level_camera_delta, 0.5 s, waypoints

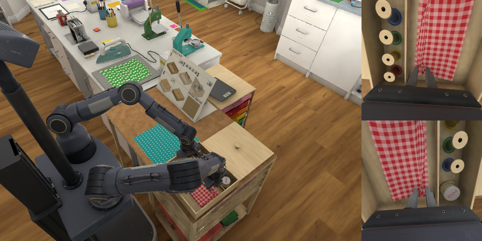R 146 1111 574, 3 100 2, 79 -3 61, 19. L 36 1110 717, 3 100 2, -79 4 -61, 19. Base. Camera 1156, 0 74 67, 100 0 0

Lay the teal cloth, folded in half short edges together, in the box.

R451429528500500500522 L451429529500500501522 B500500500
